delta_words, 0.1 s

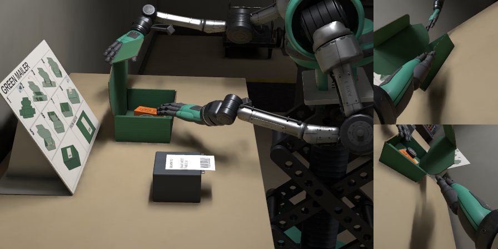R -198 572 1842, -27 94 -19, -29 -27 -92, 29, tips 55 104 74, 27 144 97, 4 153 102, -18 145 98, -40 123 85. L 8 653 1484, -29 91 31, 63 42 -65, 29, tips 55 -104 74, 26 -143 97, 4 -153 102, -18 -145 97, -40 -123 85. Base. Camera 1446, 1 39 92, 100 -2 0

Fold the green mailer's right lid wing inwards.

R right 1 down 1 near 20 tipaway 0 close 1t500500500i499499500m500500500r499500501l500499500 L right 3 down 13 near 2 tipnear 2 cw 1 tipright 2 close 15t501500500i501520518m500500500r500500500l500500499 B500500500
